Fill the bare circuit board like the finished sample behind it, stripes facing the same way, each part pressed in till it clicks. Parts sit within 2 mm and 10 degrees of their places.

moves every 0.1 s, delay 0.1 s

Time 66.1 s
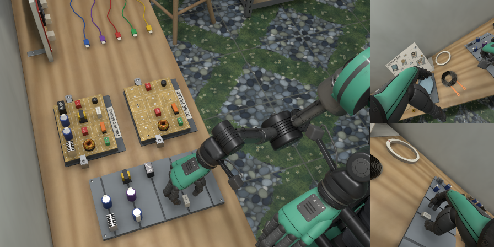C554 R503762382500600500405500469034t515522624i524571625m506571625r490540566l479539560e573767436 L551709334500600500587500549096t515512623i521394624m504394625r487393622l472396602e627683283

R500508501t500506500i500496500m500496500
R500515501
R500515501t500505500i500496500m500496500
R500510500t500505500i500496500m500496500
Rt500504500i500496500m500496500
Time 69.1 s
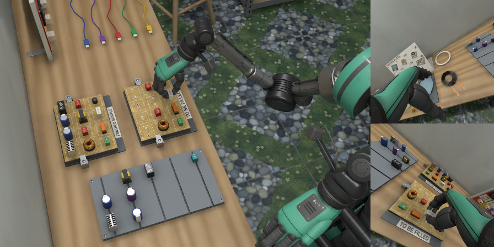C554 R492757466500600500405500469008t515536624i524559625m506559625r490543556l478541551e578762467 L551709334500600500587500549096t515512623i521394624m504394625r487393622l472396602e627683283

R498516513
R500511504
hold
hold
hold
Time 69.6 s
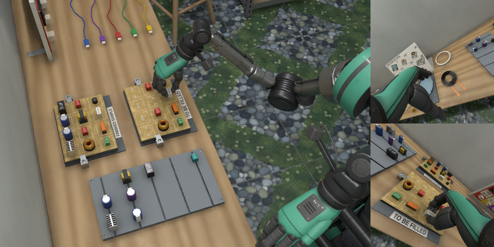C554 R491763471500600500405500469008t515536624i524559625m506559625r490543556l478541551e580763468 L551709334500600500587500549096t515512623i521394624m504394625r487393622l472396602e627683283

R500500500
hold
R501501500500499500500
R501502500
R501502501500499500500
R500503501
R500504500
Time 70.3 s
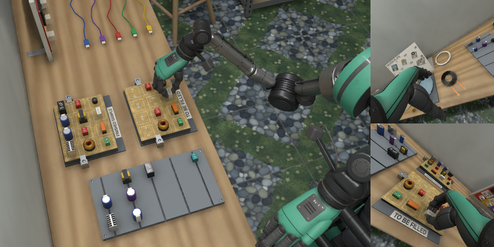C554 R491763471500600500405500468008t515536624i524559625m506559625r490543556l478541551e581763468 L551709334500600500587500549096t515512623i521394624m504394625r487393622l472396602e627683283

R500505500
hold
hold
hold
R500500500t500507498i499497499m500497499
